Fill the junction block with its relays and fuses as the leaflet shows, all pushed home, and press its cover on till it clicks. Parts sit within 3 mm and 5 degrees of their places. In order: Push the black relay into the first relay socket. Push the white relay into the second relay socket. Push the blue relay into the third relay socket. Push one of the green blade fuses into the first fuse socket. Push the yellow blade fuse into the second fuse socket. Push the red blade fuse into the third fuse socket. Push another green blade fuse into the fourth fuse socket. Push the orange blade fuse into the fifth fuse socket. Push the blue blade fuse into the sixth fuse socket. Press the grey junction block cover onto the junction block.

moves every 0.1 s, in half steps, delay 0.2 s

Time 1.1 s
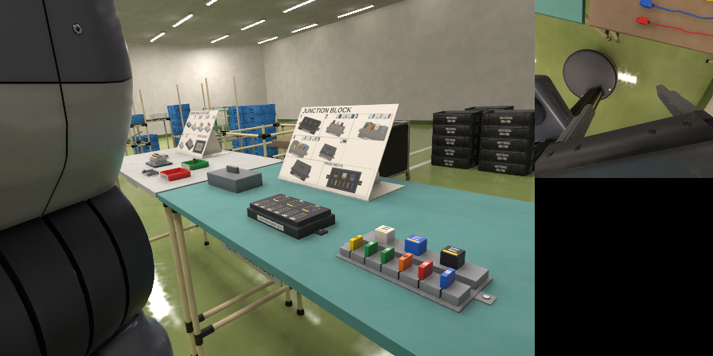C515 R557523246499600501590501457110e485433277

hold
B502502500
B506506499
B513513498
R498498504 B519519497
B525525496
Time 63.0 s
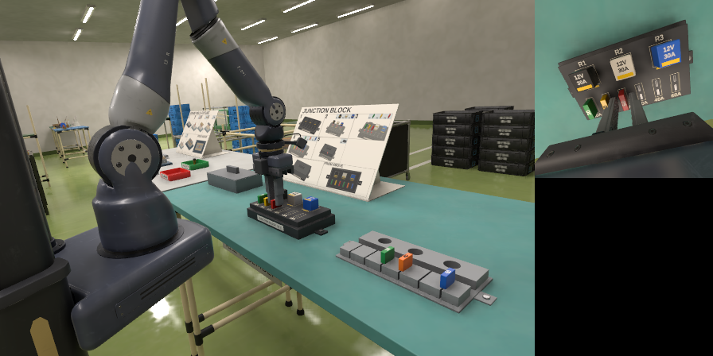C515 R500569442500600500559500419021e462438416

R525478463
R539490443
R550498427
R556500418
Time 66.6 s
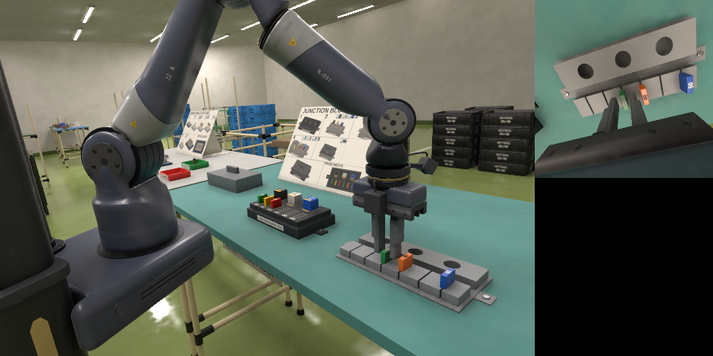C515 R547574375500600500559500419016e490452384

hold
R499498498500500500486
hold
hold
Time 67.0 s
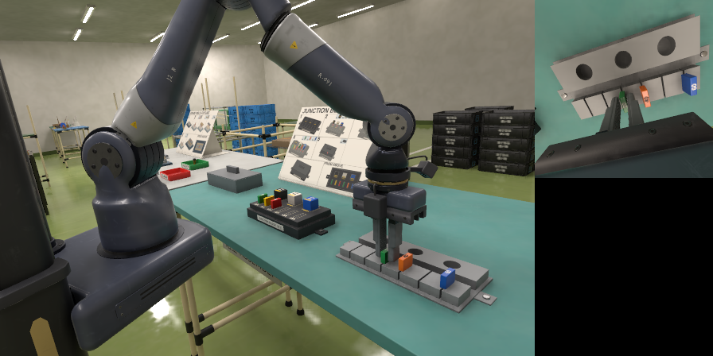C515 R547575375500600500559500419010e491453384

R498500501
R498498501
R498492501
R498480501
R496456505
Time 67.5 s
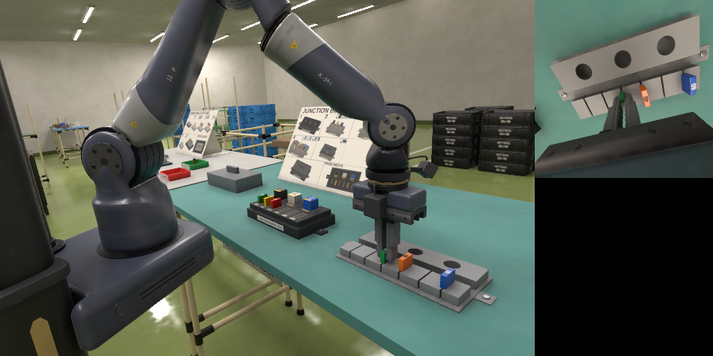C515 R547575375500600500559500419007e491453384

R491436512
R481434525
R470444540
R460464556
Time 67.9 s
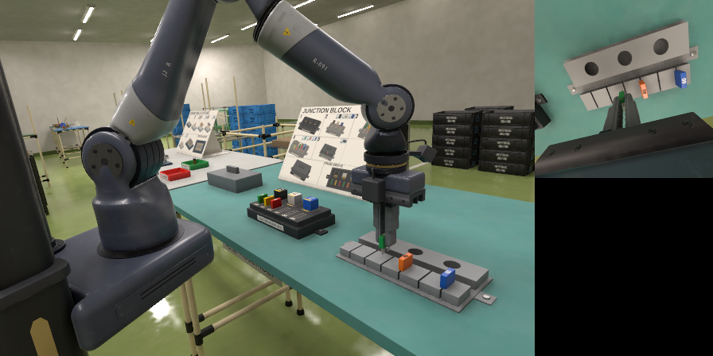C515 R546567376500600500559500419007e486449385

R449484572
R443496584
R439500589
R437500588
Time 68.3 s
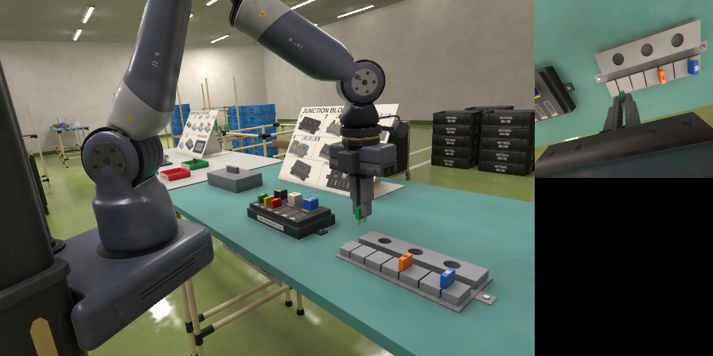C515 R538558388500600500559500419007e475442391

R435500590
R436500591
R438500590
R441500585
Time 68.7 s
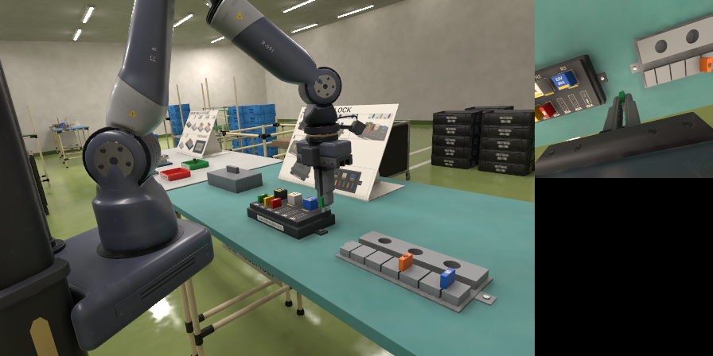C515 R524558408500600500559500419007e466437399

R443502581
R452508569501500502500
R462518556
R475528537
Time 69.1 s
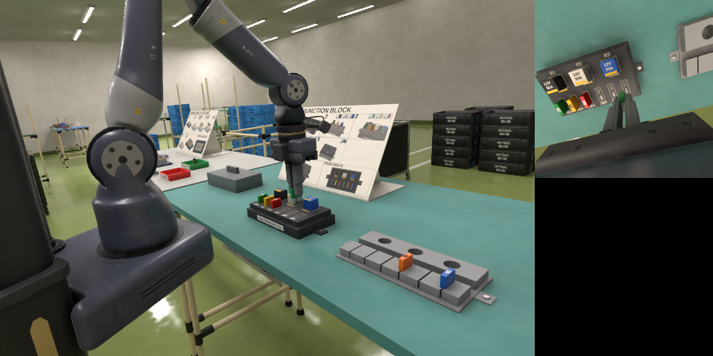C515 R510558427500600499559499419007e459435406

R486530521
R493524510
R498514504
hold
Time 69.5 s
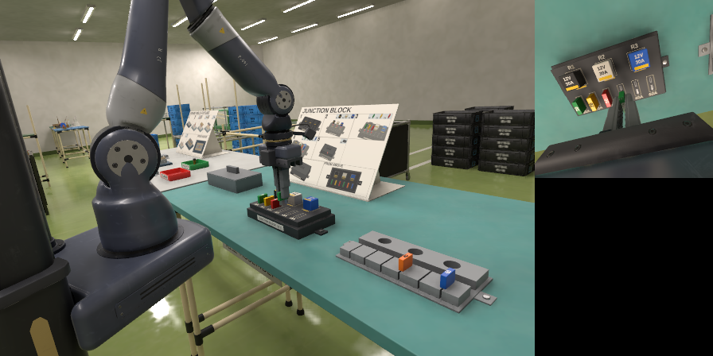C515 R504564436499600499559500419007e461437411

hold
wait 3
R500500497
hold
hold
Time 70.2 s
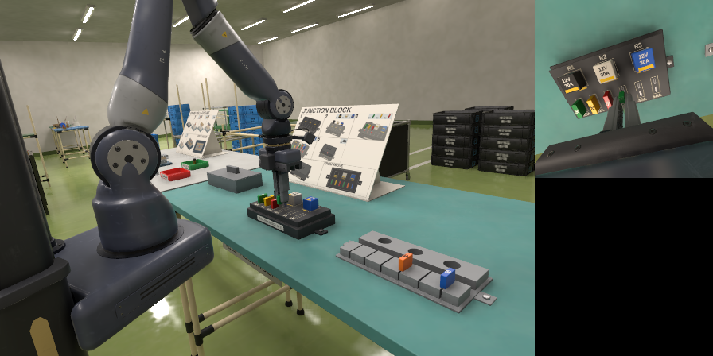C515 R504566436499600500559500419007e462437412

hold
R502504499
R502508499
R500510500
R500510500
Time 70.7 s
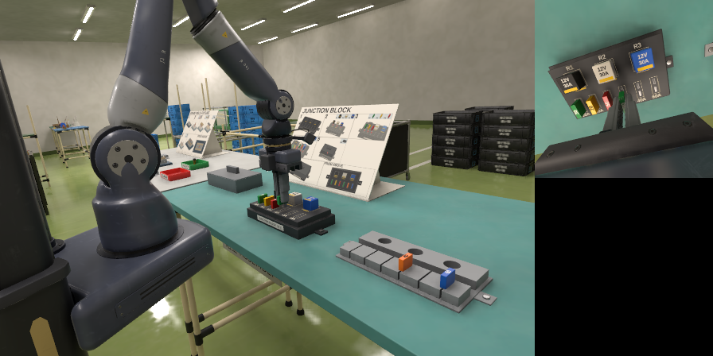C515 R504566436499600500559500419007e463438412

R500516500
R500522500
R499530498
R499538498
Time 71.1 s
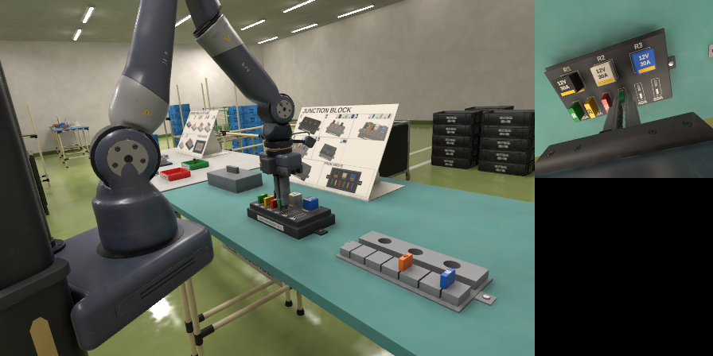C515 R504568436499600500559500419007e464438413

R500536500
R499526498
R499514498
R499500498
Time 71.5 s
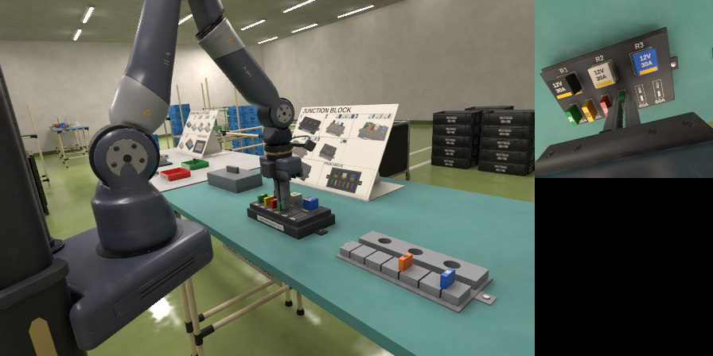C515 R504570436500600500559500419007e466439414

R499496498
hold
hold
R499498498498500501510
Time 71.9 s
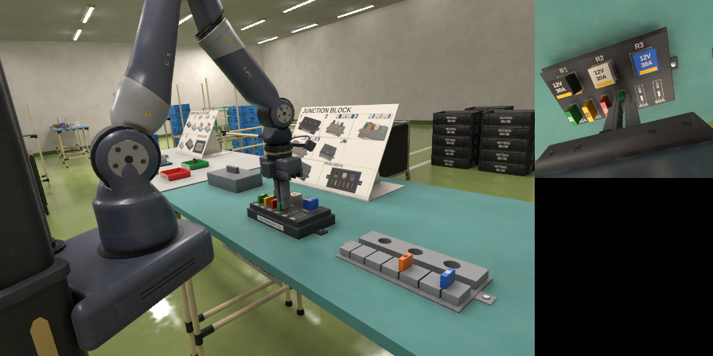C515 R504570436500600500559500419007e465439413

R499500498498500501514
hold
R500500500500500500500
hold
R500498500
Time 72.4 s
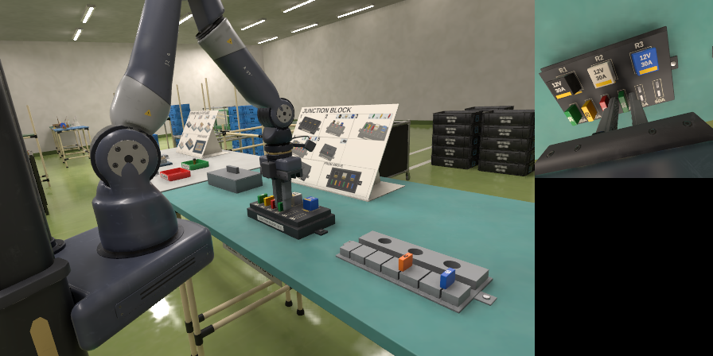C515 R504570436499600500559500419021e466439414

R500494500
R502486499
R502472496
R504462489
R515468476
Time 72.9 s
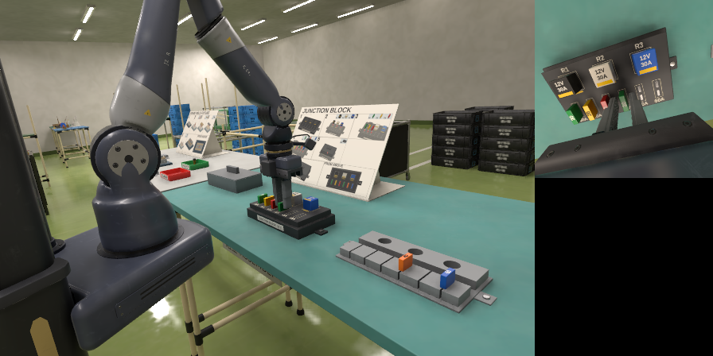C515 R504569436500600500559500419021e465439413

R525480461
R539490443
R550496427
R557500416
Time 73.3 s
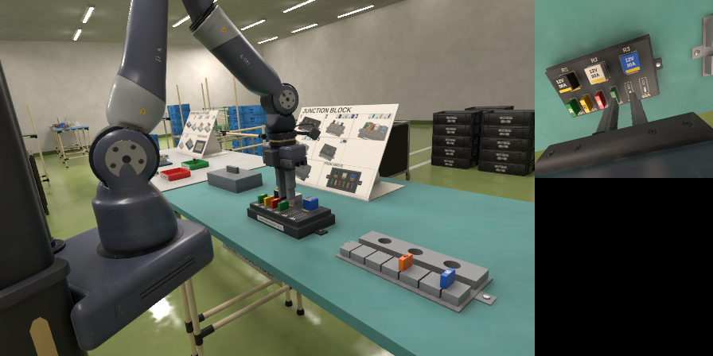C515 R508562431499600500559500419021e461436408

R562502413
R562500410
R563500407
R564500409
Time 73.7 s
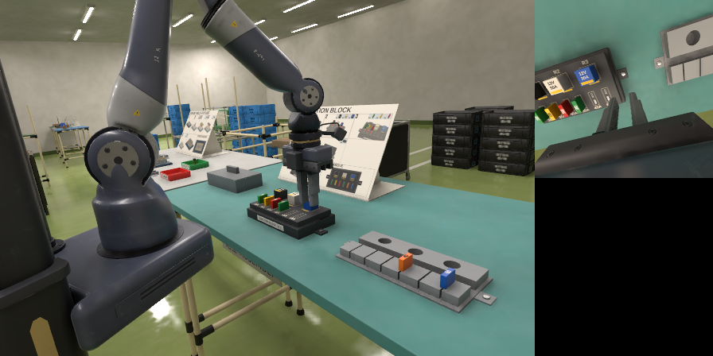C515 R520562414499600500559501419021e467438402

R564500409
R562500410499500498500
R561502411
R557506416
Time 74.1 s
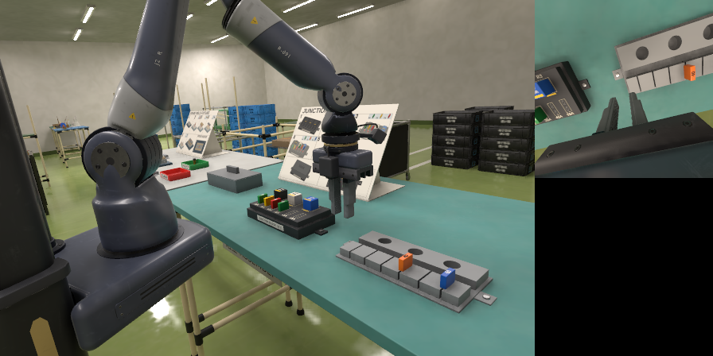C515 R534562394499600501559501419021e476442394

R555514420
R543522437
R532528456
R518522474
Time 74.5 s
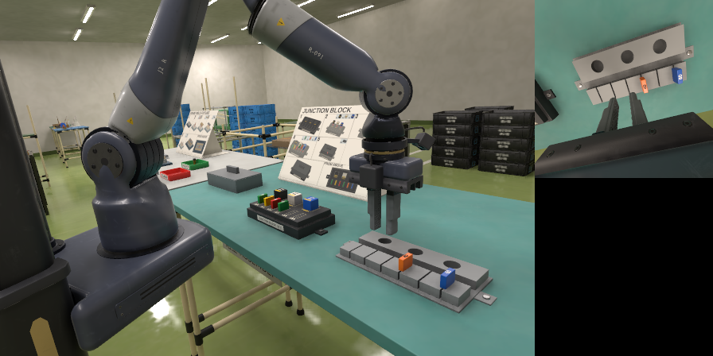C515 R548564375499600501559501419021e485448385

R509512488
hold
R498500501
hold
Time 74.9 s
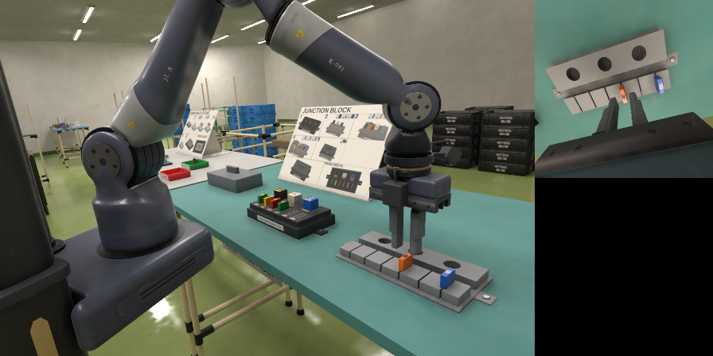C515 R552568368500600500559501419021e490453381

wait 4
R498498501
hold
hold
R498500501
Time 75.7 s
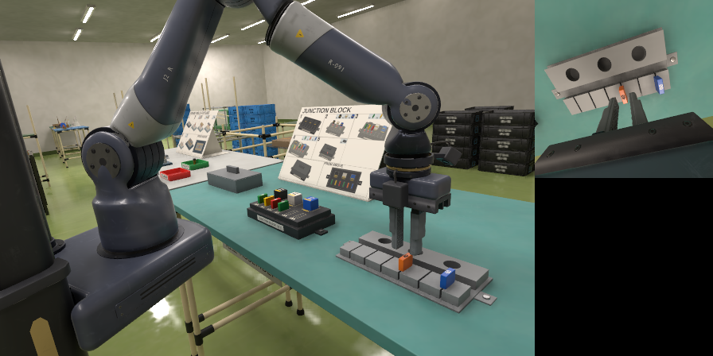C515 R552568368500600500559500419021e490453381

hold
R498504501
R498512501
R498522501
R498528501
R498526501500500500493
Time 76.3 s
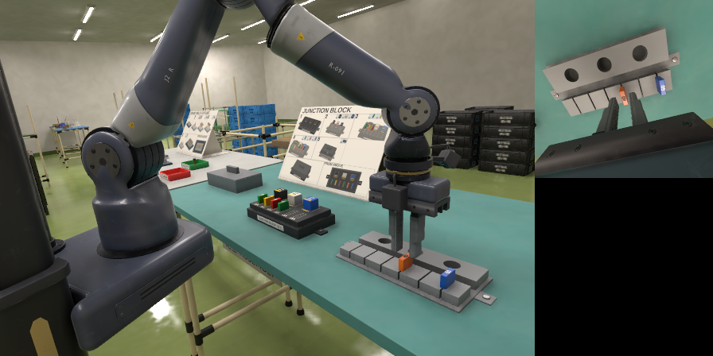C515 R552571368500600500559500419021e491454381

R498516501
R498506501
hold
hold
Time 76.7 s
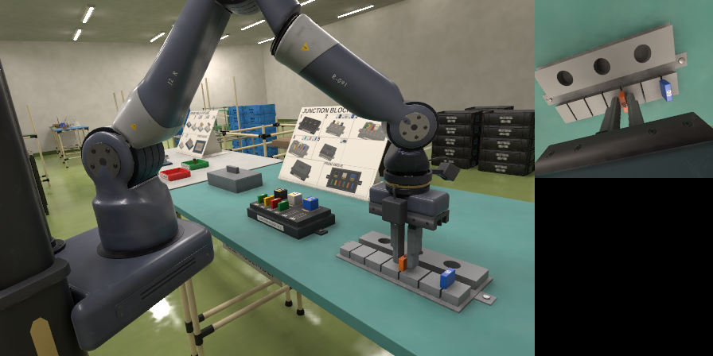C515 R552575369500600500559500419014e494456381

R499500498499500498486
hold
R498498501500500500500
hold
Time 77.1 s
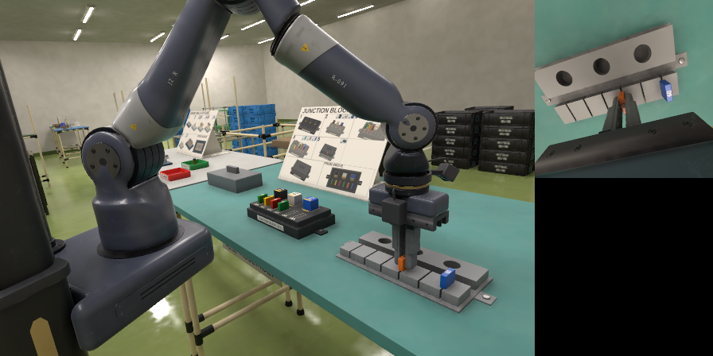C515 R552576368500600500559500419008e494456381

hold
R498492501
R498480501
R495456504
R490436510
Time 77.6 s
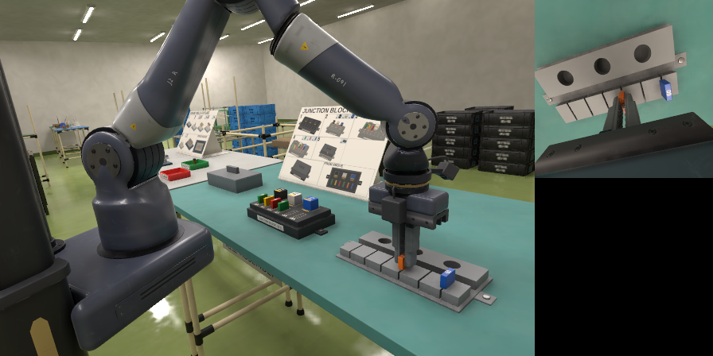C515 R552574369500600500559500419007e493456381

R479434526
R470444543
R458464560
R448484574
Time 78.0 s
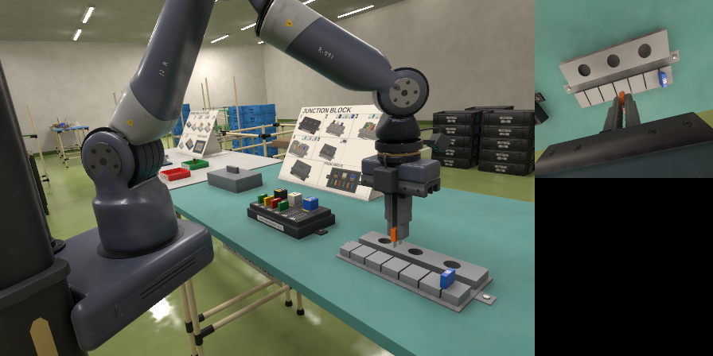C515 R549562372500600500559500419007e486449383

R442496582
R438500587
R438500590
R438500590501500502500
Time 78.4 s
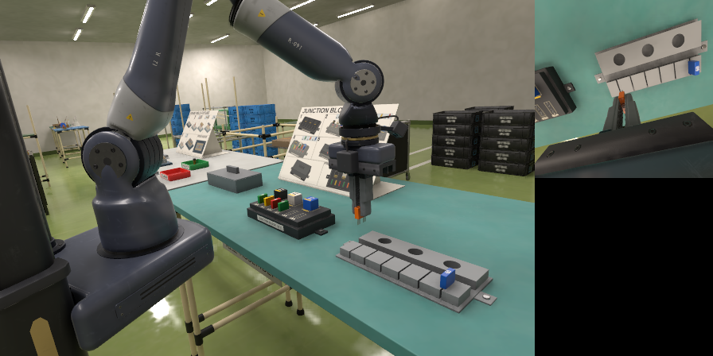C515 R537558389500600499559499419007e476442391

R437500588
R438498590
R438498587
R443502584
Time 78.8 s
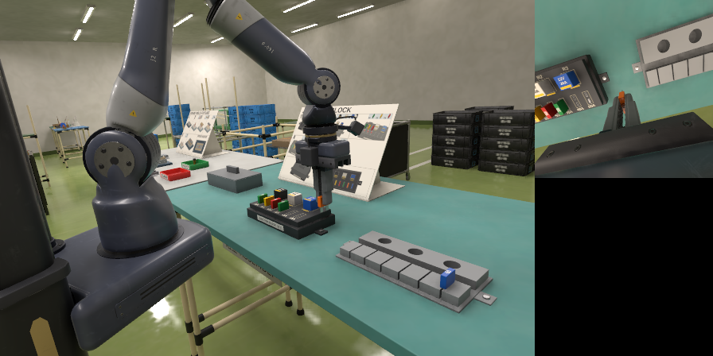C515 R523558409500600499559499419007e468438399

R450510570
R462518556
R475526539
R484532522
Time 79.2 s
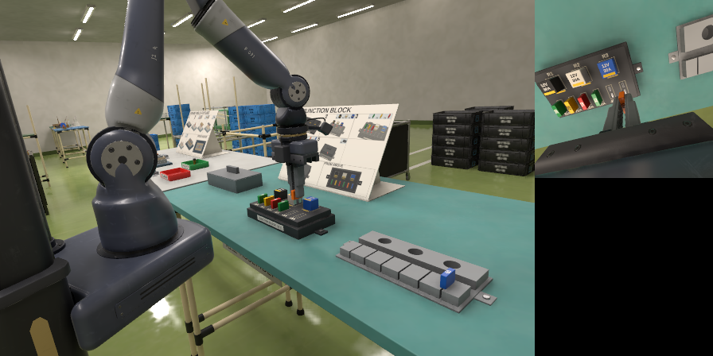C515 R511560425500600499559499419007e461436405

R493524510
R498512504
hold
R500502500
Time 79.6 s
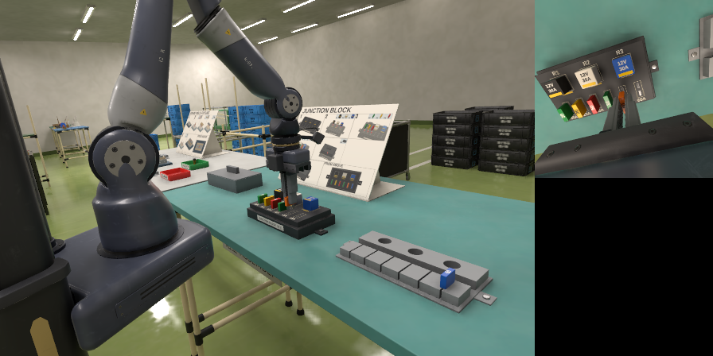C515 R509565430500600499559500419007e464437409

hold
hold
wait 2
R500498497
hold
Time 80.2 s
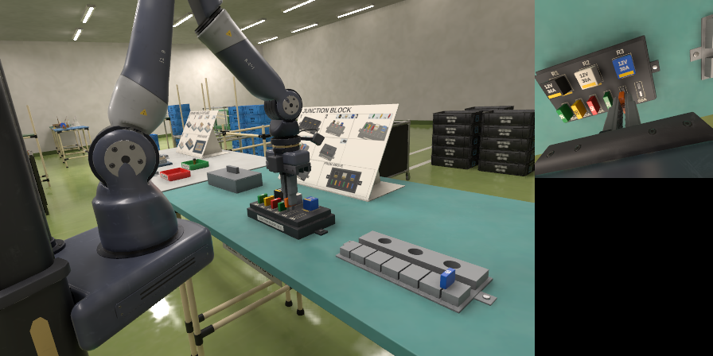C515 R508566430500600500559500419007e464438409

R500500497
hold
hold
hold
R500502500
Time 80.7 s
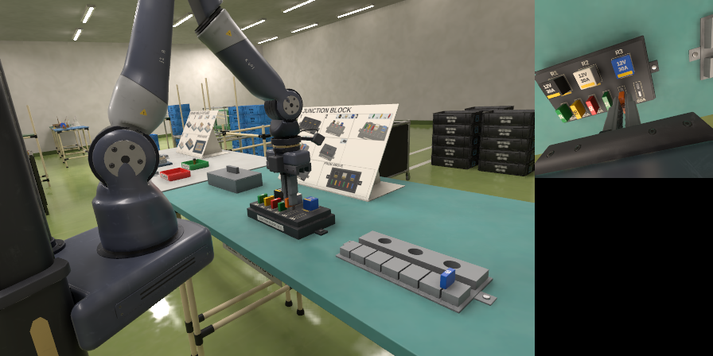C515 R509566430500600500559500419007e464438409

R500506500
R500510500
R500512500
R500516500
R500522500
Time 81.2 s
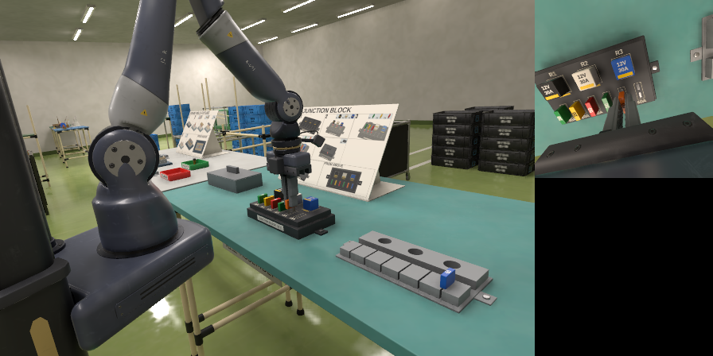C515 R509567430500600500559500419007e466438410

R500530500
R500536500
R500534500
R500526500
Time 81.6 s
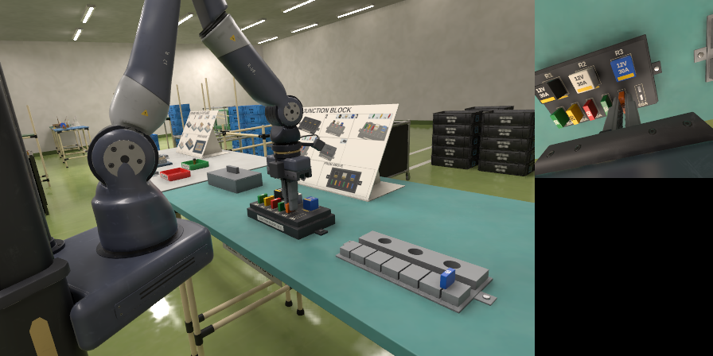C515 R509570430500600500559500419007e468439411

R500512500
R499498498
R499496498
hold
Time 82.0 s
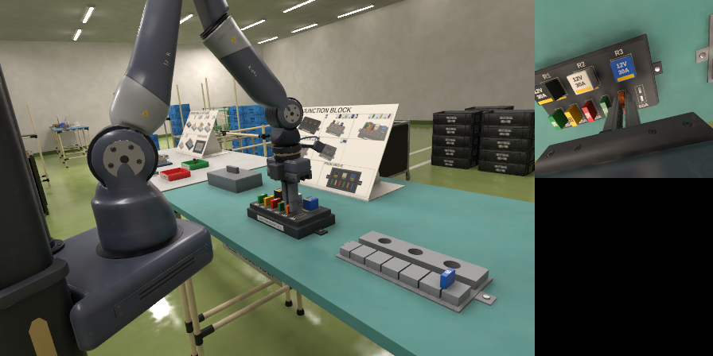C515 R509570430500600500559500419007e468440411

hold
R500498500500500500510
R500498500500500500514
hold
hold
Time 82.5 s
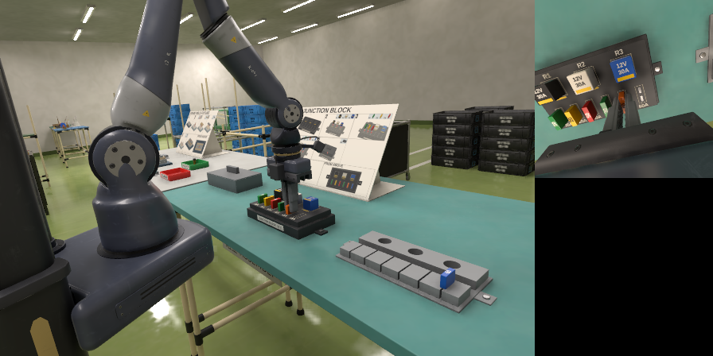C515 R509570430500600500559500419014e468440411

hold
hold
R499494498
R499486498
R500472497
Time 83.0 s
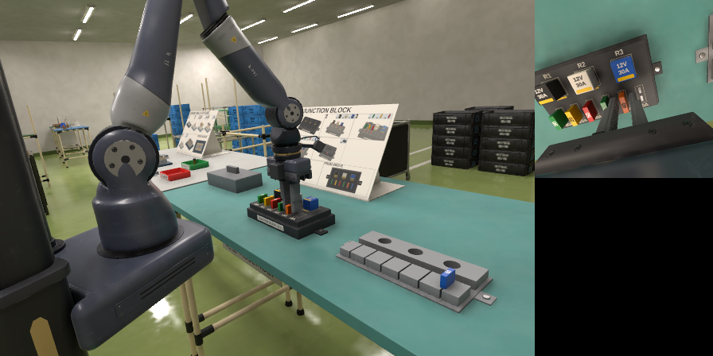C515 R509570430500600500559500419021e468440411

R504462492
R514468479
R523480465
R537490447
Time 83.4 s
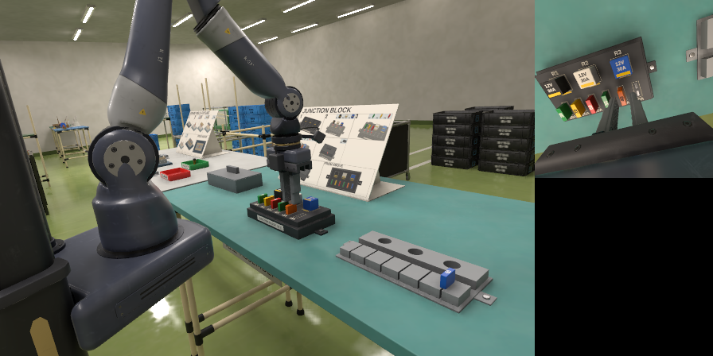C515 R509564429500600500559500419021e464437408

R546496432
R557500419
R559502412
R562500410
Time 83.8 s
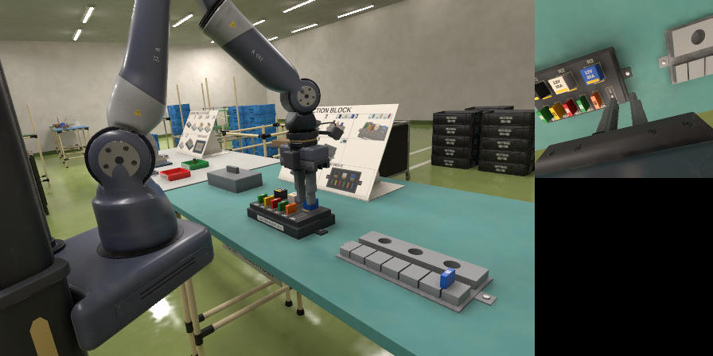C515 R519562416500600500559501419021e465437403

R562500410
R561500408
R563500407
R562500410
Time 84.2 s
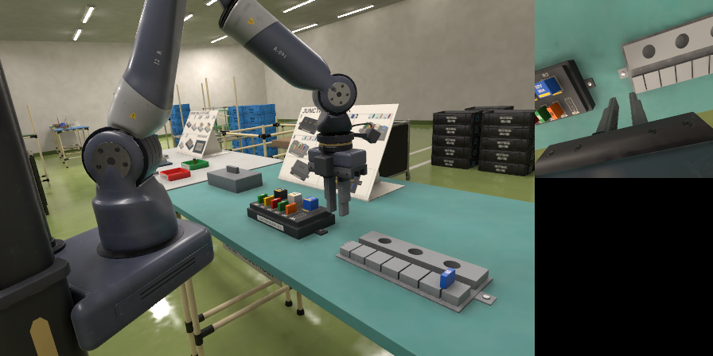C515 R532562396499600501559501419021e474441396

R562500413
R562500410
R561500411
R556506418
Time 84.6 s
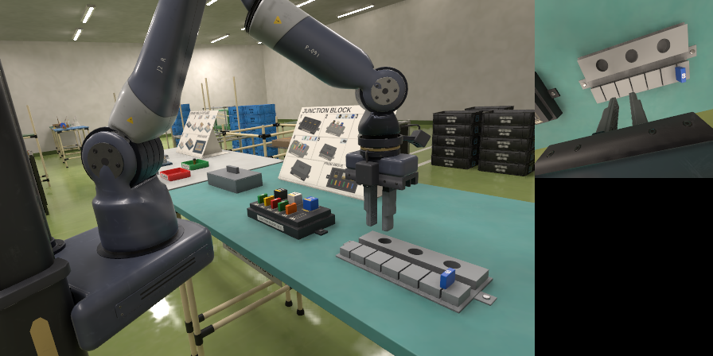C515 R547562376499600501559501419021e483446387

R550514427
R539522443
R529526458
R516520478
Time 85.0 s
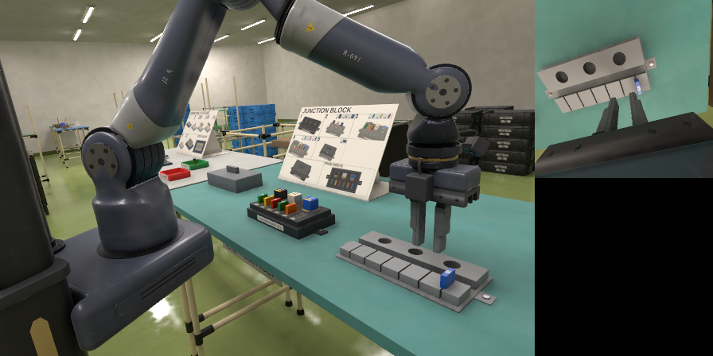C515 R559564359499600501559501419021e491455378

R508512491
hold
hold
hold
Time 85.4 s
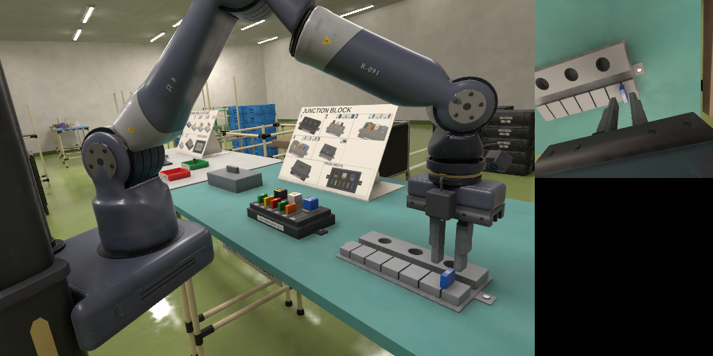C515 R562569355500600501559501419021e496460374

R498500501
hold
R497500502
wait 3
R498508501
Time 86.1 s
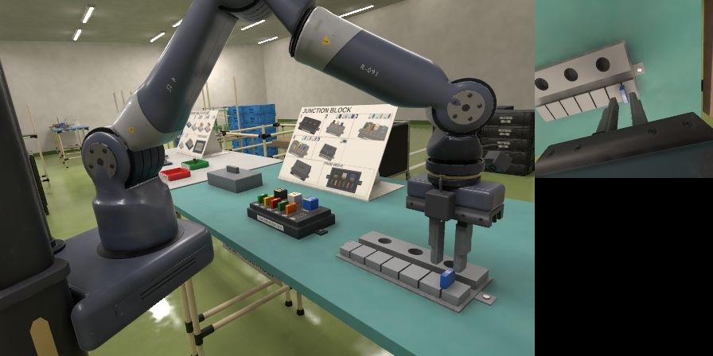C515 R562569355500600500559500419021e496460374

R498518501
R498526501
R500526500499500498493
R500518500
R498510501
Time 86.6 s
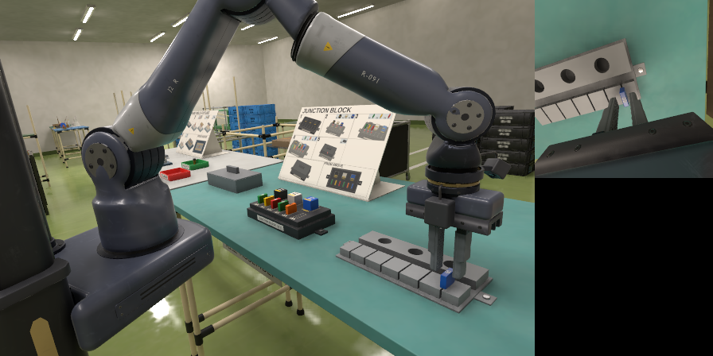C515 R562572355500600500559501419021e497462374

hold
R498502501
R498500501500500500486
hold
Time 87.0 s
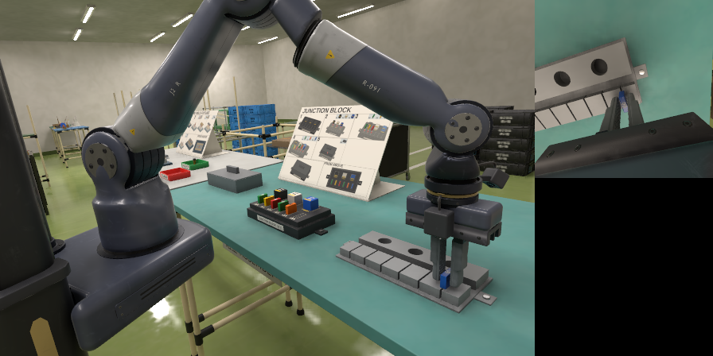C515 R562575355500600500559500419014e499463374

hold
hold
hold
R497490500
R497480502
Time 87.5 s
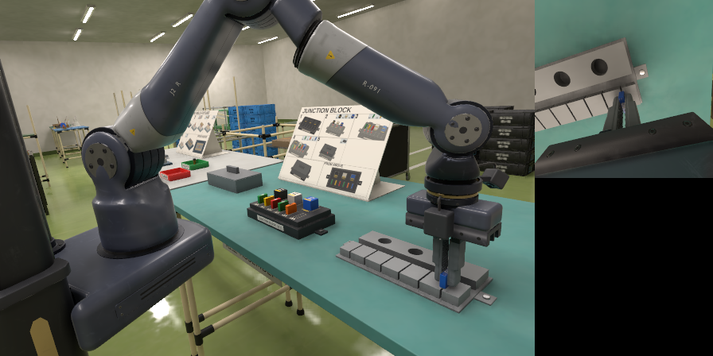C515 R562576355500600500559500419007e499463374

R495456506
R490436513
R479432526
R472442539
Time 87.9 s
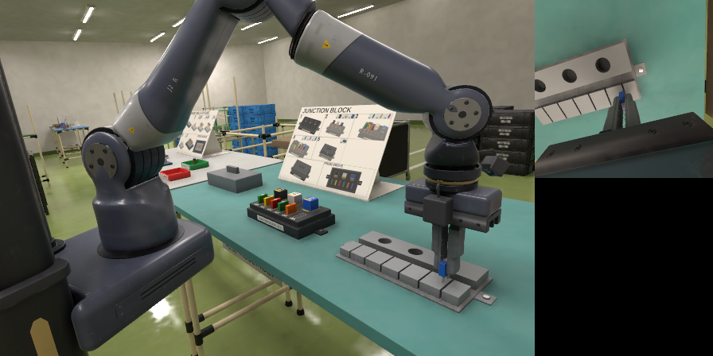C515 R562569356500600500559500419007e496461374

R462464556
R452484569
R443496581
R439498584
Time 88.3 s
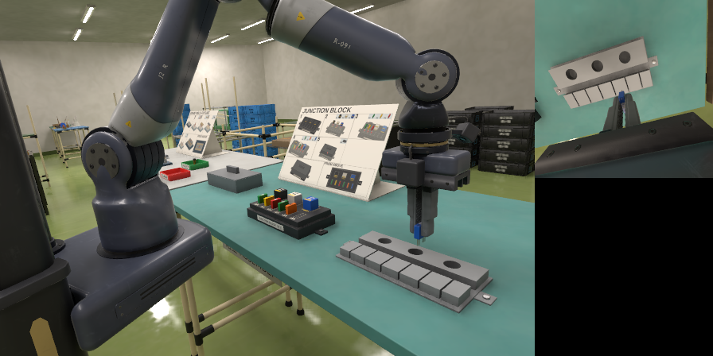C515 R555559365501600500559499419007e488451380

R437500588501500502500
R436500591
R438500590
R437498588
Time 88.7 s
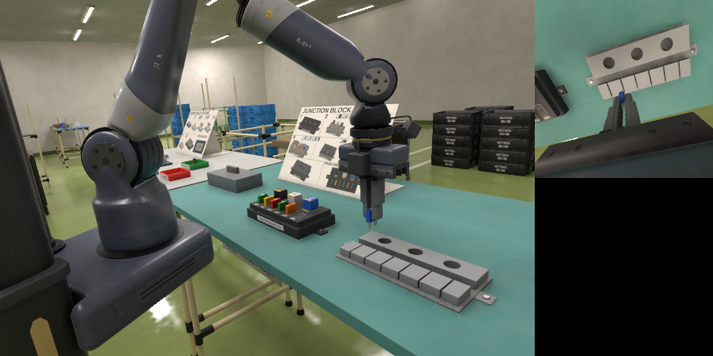C515 R541559384500600500559500419007e479444389

R437498588
R437500588
R443500584
R446502578
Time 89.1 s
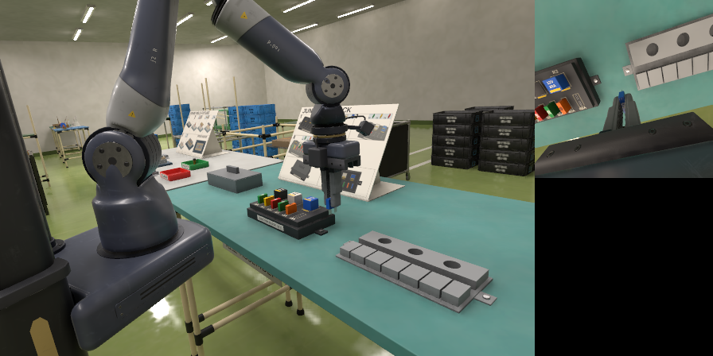C515 R525558406500600499559499419007e468438399

R454510565501500502500
R463518551
R477526535
R484530522
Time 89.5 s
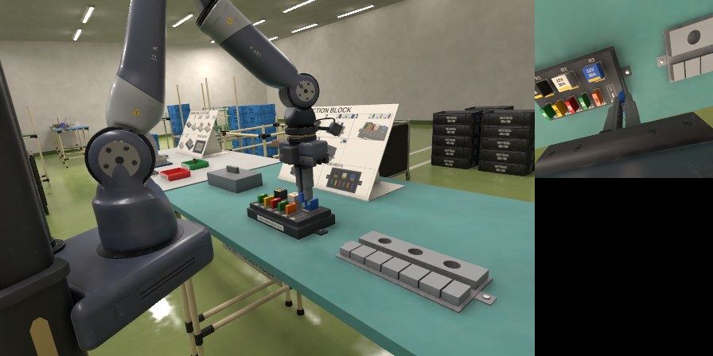C515 R516560420500600499559500419007e463436403

R493524510
R498514504
hold
hold
